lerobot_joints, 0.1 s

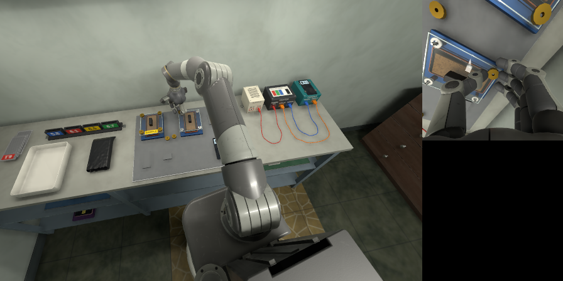R joints 9 69 25 58 -46 68 -17, 774 38 70, 0 0 -100, 97 25 0, 20, tips 0 -22 176, 30 15 177, 0 22 178, -30 16 176. Torso joints 858. Camera 4 131 894, 50 -20 -84, -36 -93 0
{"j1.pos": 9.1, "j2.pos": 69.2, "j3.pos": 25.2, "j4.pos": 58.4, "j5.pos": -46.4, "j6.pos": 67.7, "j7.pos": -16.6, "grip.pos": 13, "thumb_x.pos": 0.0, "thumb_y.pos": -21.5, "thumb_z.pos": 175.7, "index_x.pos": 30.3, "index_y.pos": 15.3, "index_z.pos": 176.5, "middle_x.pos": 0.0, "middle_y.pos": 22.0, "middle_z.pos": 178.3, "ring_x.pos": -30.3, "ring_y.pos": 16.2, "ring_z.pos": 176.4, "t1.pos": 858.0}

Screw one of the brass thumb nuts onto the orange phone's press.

{"j1.pos": 7.0, "j2.pos": 68.7, "j3.pos": 21.0, "j4.pos": 57.8, "j5.pos": -41.6, "j6.pos": 67.0, "j7.pos": 6.6, "grip.pos": 4, "thumb_x.pos": 0.0, "thumb_y.pos": -13.1, "thumb_z.pos": 172.9, "index_x.pos": 30.3, "index_y.pos": 15.6, "index_z.pos": 176.6, "middle_x.pos": 0.0, "middle_y.pos": 14.3, "middle_z.pos": 176.0, "ring_x.pos": -30.3, "ring_y.pos": 16.5, "ring_z.pos": 176.4, "t1.pos": 857.9}
